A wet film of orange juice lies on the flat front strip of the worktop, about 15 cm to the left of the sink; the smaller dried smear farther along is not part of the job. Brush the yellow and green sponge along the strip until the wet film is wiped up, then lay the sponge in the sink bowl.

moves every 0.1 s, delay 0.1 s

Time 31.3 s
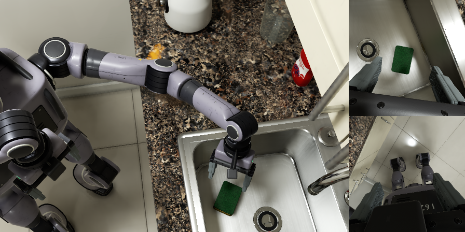C564 R438684305500600501440501420094e373645279 L537747321495594465410511541089e491718389

L497474502
L498484501
L499492500
hold
hold
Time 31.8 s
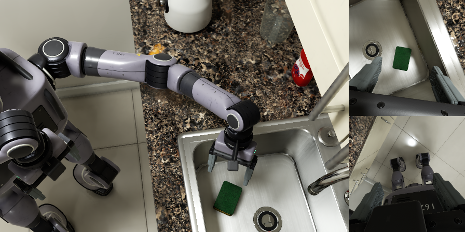C564 R438684305500600501440501420094e373645279 L536737322495594465409511541089e491711389

hold
hold
hold
hold
hold
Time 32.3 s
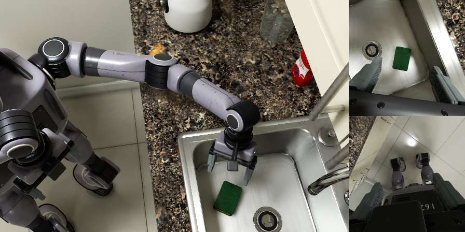C564 R438684305500600501440501420094e373645279 L536737322495594465409511541089e491711389

hold
hold
hold
hold
hold
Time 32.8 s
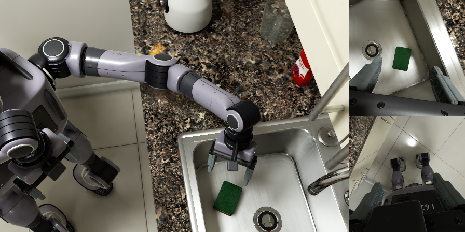C564 R438684305500600501440501420094e373645279 L536737322495594465409511541089e491711389

hold
hold
hold
hold
hold
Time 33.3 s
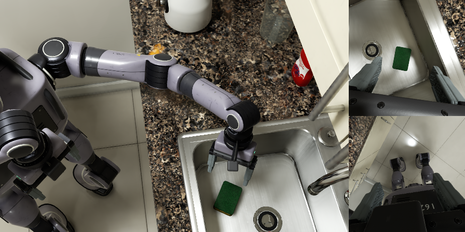C564 R438684305500600501440501420094e373645279 L536737322495594465409511541089e491711389

done
